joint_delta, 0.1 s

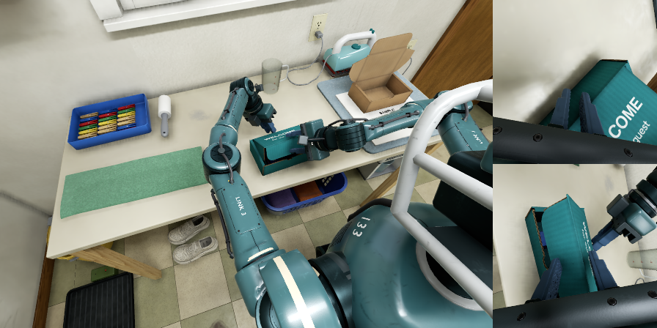R joints 86 32 -87 125 46 -75 1, 457 -5 127, 63 33 -71, 75 0 66, 42. L joints 88 6 -96 38 123 -82 -22, 585 12 61, -20 -44 -87, -71 -55 44, 16. Torso joints 365. Base. Camera 74 274 705, 52 -16 -84, -33 -94 -2

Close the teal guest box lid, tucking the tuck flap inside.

R497500499496492506499494 L500499500499501499500501 B500500500
